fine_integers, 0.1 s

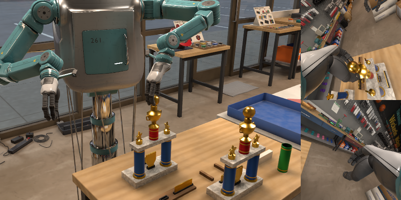R 423 -280 321, 34 -3 -94, 88 -34 33, 34, tips 15 22 124, 21 71 125, 4 72 125. L 446 84 339, -1 1 -100, -71 71 1, 47, tips 15 -16 125, 21 -78 125, 4 -78 125. Base. Camera 1491 -384 781, -85 37 -36, 39 92 1
42261,-27981,32084,23722,16578,3882,3386,1454,2236,12413,2086,7070,12501,381,7175,12503,44648,8411,33928,12046,-28988,-128,4733,1515,-1552,12467,2145,-7793,12527,395,-7776,12542,0,0,0

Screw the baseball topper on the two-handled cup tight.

42283,-27988,32125,23716,16576,3885,3401,1440,2192,12414,2084,7076,12498,374,7206,12512,44859,8306,34028,17361,-26165,12,4731,1500,-1565,12467,2144,-7804,12526,396,-7783,12538,7,6,0
